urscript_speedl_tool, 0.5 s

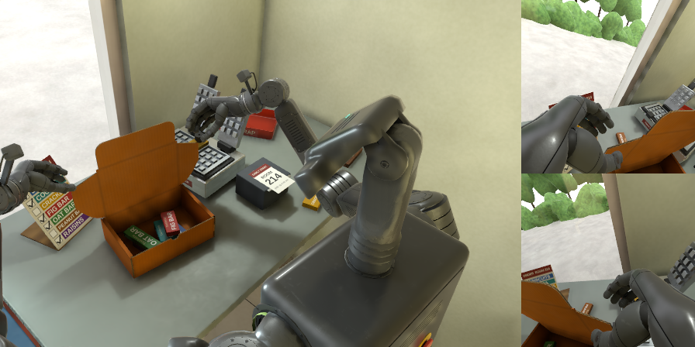R -112 639 954, -58 65 -49, -64 0 76, 49, tips 15 15 124, 21 79 126, 4 79 126, -12 79 122, -27 81 109. L -376 644 732, 63 57 53, 64 0 -77, 36, tips 15 -21 124, 21 -72 125, 4 -72 125, -12 -73 122, -28 -75 109. Base. Camera 870, 5 63 78, 100 -8 0

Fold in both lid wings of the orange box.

speedl(in_tool([-0.001, 0.001, 0.074, -0.05, 0.00, 0.03]), a=5) # right
rq_move(160) # right
set_thumb([-0.001, 0.014, 0.000]) # right
set_index([0.000, -0.018, 0.000]) # right
set_middle([0.000, -0.017, 0.000]) # right
set_ring([0.000, -0.016, 0.001]) # right
set_little([-0.001, -0.013, 0.000]) # right
speedl(in_tool([0.000, 0.001, 0.077, 0.00, 0.00, 0.00]), a=5) # left
rq_move(190) # left
set_thumb([0.000, -0.013, 0.000]) # left
set_index([0.000, 0.014, 0.000]) # left
set_middle([0.000, 0.014, 0.000]) # left
set_ring([0.000, 0.017, -0.002]) # left
set_little([0.000, 0.014, 0.000]) # left
set_base([0.000, 0.000, 0.000])
